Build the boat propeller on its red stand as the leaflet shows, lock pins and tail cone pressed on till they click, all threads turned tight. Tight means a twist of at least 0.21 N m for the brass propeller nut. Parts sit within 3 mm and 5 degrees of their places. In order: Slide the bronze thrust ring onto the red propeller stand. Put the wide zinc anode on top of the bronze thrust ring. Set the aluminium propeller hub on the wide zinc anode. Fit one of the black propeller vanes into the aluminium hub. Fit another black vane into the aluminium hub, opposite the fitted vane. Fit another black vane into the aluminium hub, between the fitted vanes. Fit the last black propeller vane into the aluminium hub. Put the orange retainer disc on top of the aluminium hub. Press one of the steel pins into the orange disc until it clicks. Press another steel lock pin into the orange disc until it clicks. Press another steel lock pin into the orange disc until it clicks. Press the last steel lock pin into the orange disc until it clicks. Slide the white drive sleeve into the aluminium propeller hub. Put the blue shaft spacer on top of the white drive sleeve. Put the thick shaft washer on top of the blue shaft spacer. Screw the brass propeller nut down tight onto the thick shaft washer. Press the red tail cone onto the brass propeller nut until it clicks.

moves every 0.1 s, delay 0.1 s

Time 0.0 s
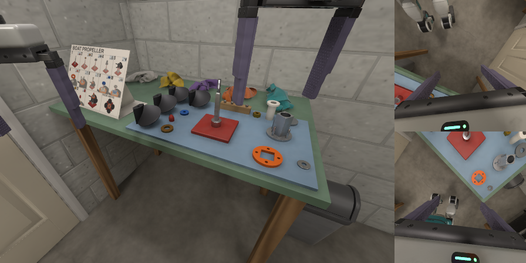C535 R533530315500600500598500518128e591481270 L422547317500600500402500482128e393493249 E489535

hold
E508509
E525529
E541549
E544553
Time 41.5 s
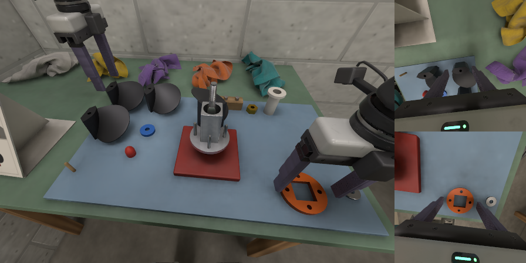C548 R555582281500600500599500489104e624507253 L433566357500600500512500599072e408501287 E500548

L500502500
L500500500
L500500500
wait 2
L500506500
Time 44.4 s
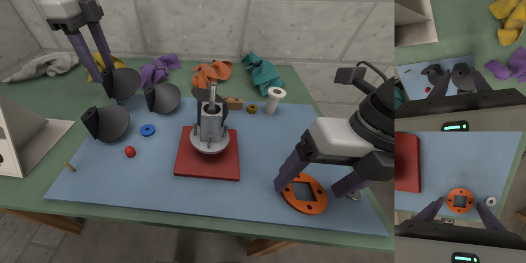C548 R555582281500600500599500489104e624507253 L434558357500600500512500599061e410499286 E500548

L522477474500515500500
L529480466500520499500
L535482460500523499500
L537483457499525499500
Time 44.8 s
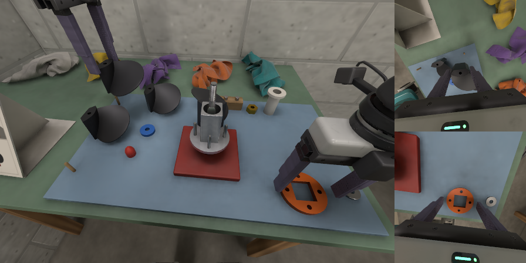C548 R555582281500600500599500489104e624507253 L444547344500600501537499593061e407491279 E500548

L538483457499525499500
L537484457499525499500
L537484457499525499500
L538483457499525499500
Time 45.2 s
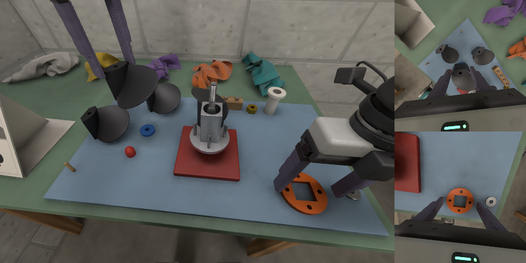C548 R555582281500600500599500489104e624507253 L459541327500600500566499575061e406487275 E500548

L538483457498525499500
L538484457498525500500
L538484458499526500500
L542485464499527499500
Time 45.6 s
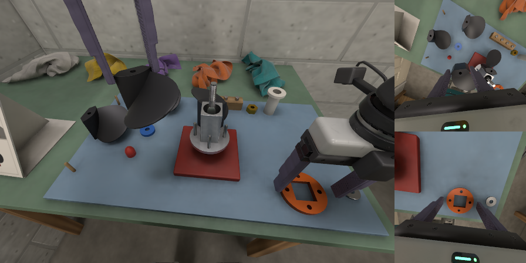C548 R555582281500600500599500489104e624507253 L477533306500600499591500541061e413481273 E500548

L547487473499527499500
L550493489499525499500e543495509
L548500502499522500500
L535512507499516499500
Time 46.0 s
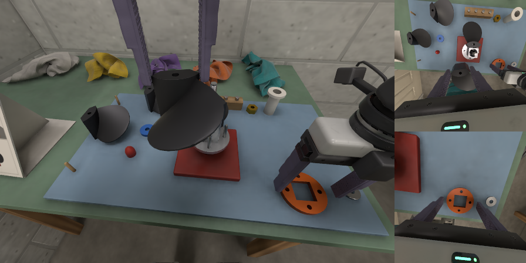C548 R555582281500600500599500489104e624507253 L497528297499600498600501502061e431479277 E500548

L519523506500509499500
L507527503
L502526501
L500518500
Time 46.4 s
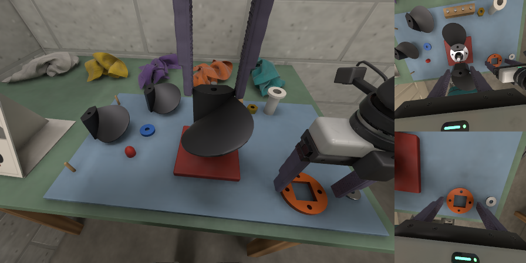C548 R555581281500600500599500489104e624507253 L505538299499600498600500490061e434483281 E500548

L499510500
L499504500
L500501500
L500500500
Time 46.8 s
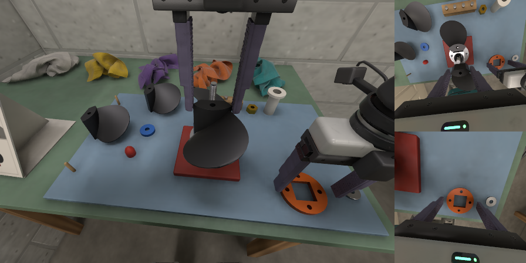C548 R555581281500600500599500489104e624507253 L505542299500600498600500490061e433484281 E500548

hold
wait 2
L501501503500501500500
L501504506
L500508504500501500500
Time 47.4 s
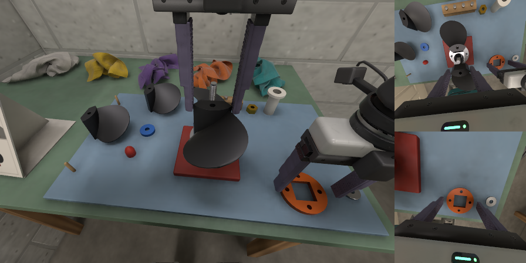C548 R555581281500600500599500489104e624507253 L505543299500600498599500490061e433484282 E500548

L500510501
L500512500
L500514500
L500515500
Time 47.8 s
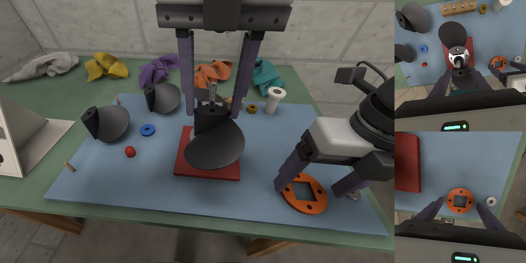C548 R555581281500600500599500489104e624507253 L505548300500600498599500489061e433486284 E500548

L500514500
L500511500
L500508500
hold
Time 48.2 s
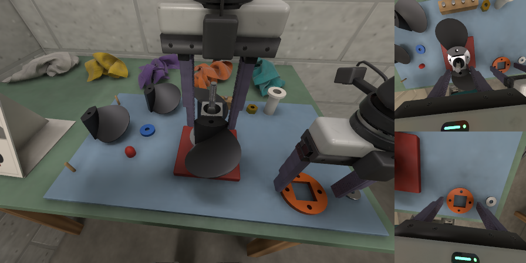C548 R555581281500600500599500489104e624507253 L505553300500600498599500489061e432488285 E500548

hold
hold
L500500500500500500511
hold
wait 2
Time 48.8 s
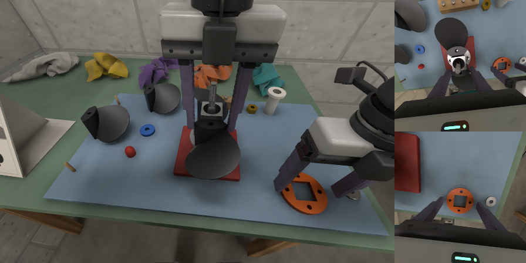C548 R555581281500600500599500489104e624507253 L505554300500600498599500489061e432488285 E500548

hold
hold
L500494500
L500484501
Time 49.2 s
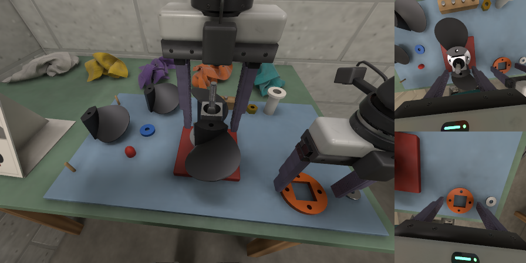C548 R555582281500600500599500489104e624507253 L505553301500600498599500489072e432488285 E500548

L503476511500494500500
L508473528500484500500
L505481542500474500500
L496495549500468500500
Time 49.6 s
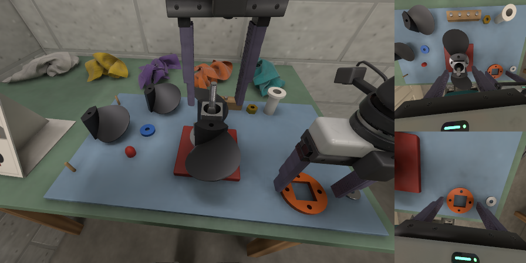C548 R555581281500600500599500489104e624507253 L508544309500600497600500506072e436486284 E500548

L482507548501465500500
L466514543501464501500e487504503
L455515538501465501500
L452515536501466500500
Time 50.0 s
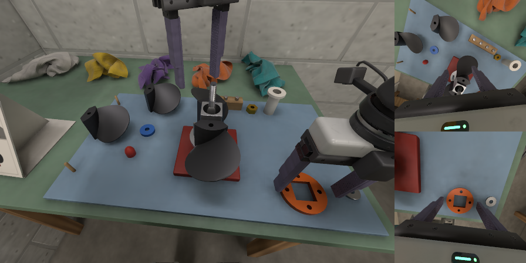C548 R555582281500600500599500489104e624507253 L497547329501600498583501556072e438489286 E500548

L453516536501466500500
L453516535501466501500
L453516534501467501500
L454517533501468501500
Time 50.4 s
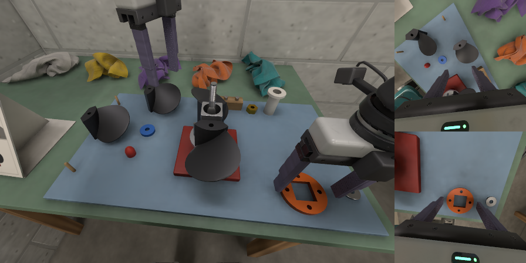C548 R555582281500600500599500489104e624507253 L476554344501600499544500590072e428492287 E500548

L464520527500474501500
L479524516500485501500
L491523507501494501500
L497515502
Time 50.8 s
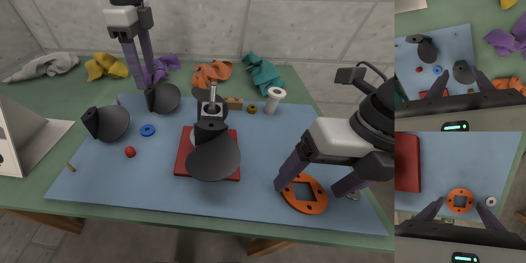C548 R555582281500600500599500489104e624507253 L463564354501600500512500599072e423499290 E500548

L500507500
L500503500500500500500
L500502500
hold
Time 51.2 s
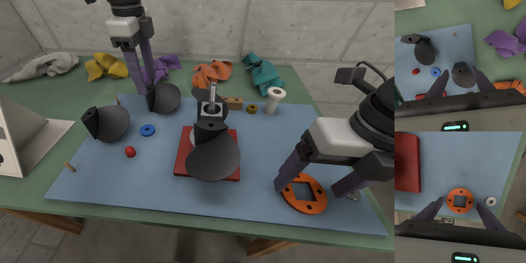C548 R555582281500600500599500489104e624507253 L463567354501600500512500599072e422499291 E500548

hold
hold
L501505499
L501510499500499501500
L501510499
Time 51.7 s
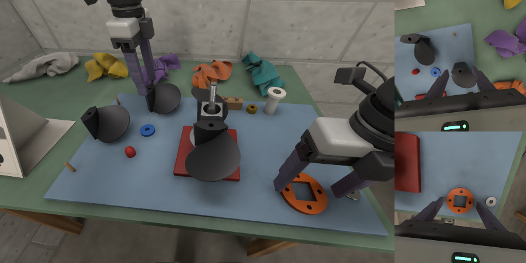C548 R555582281500600500599500489104e624507253 L463568354500600500512500599072e422500291 E500548

L501507500
hold
hold
L500500500500500500460
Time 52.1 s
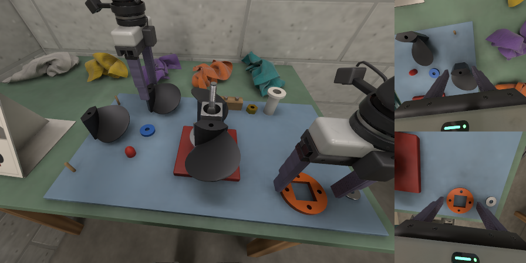C548 R555582281500600500599500489104e624507253 L463571354500600500511500599072e422500291 E500548

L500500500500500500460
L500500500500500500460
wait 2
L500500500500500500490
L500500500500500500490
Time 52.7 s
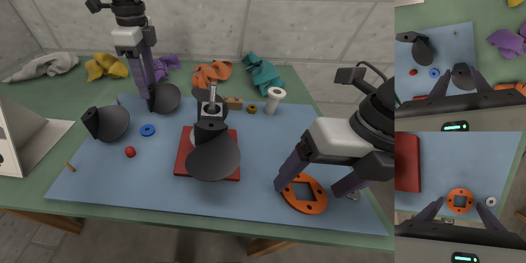C548 R555582281500600500599500489104e624507253 L463571354500600500511500599061e422500291 E500548

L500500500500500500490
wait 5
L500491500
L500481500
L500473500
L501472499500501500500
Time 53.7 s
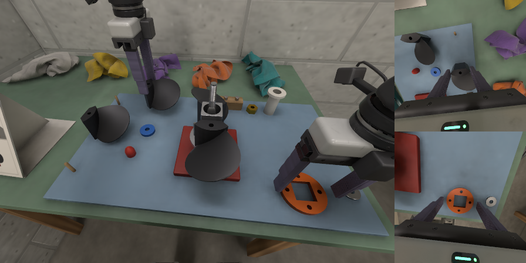C548 R555582281500600500599500489104e624507253 L463564354500600500511500599061e424498290 E500548

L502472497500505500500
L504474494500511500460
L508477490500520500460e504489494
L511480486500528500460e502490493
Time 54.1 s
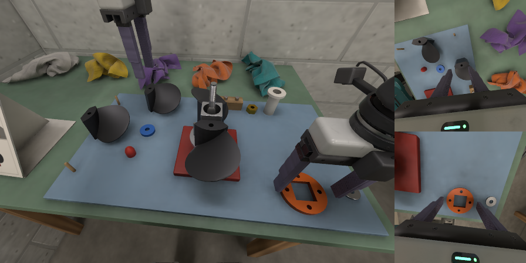C548 R555582281500600500599500489104e624507253 L465552351500600500529500596051e425494288 E500548

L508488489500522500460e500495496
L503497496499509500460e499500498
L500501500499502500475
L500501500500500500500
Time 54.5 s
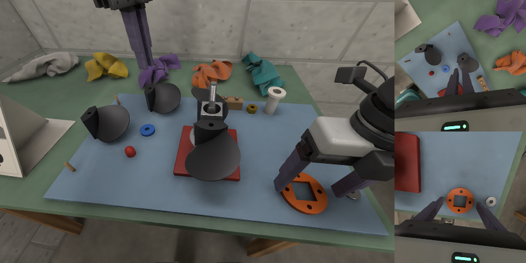C548 R555581282500600500599500489104e624507253 L467549349500600500547500588011e425493287 E500548

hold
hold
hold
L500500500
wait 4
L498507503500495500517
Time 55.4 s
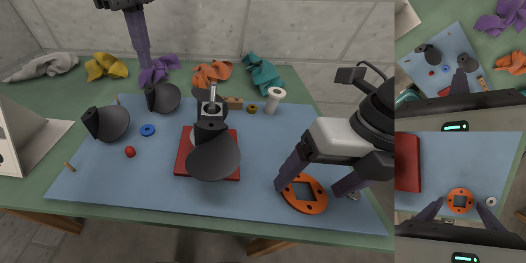C548 R555581281500600500599500489104e624507253 L467549349500600500547500588000e425493287 E500548

L496516505500489500540
L494526508500483500540
L492531511500480500540
L493528510500481500540
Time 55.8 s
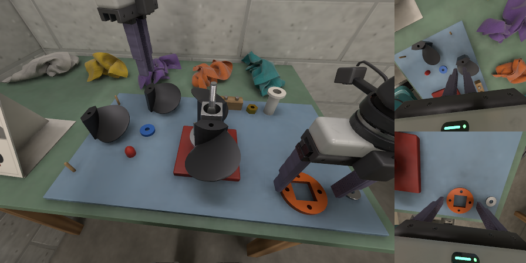C548 R555581281500600500599500489104e624507253 L466556351500600500533500594026e424495288 E500548

L494522508500485500528
L497513504500491500500
L498507502500495500500
L499503501
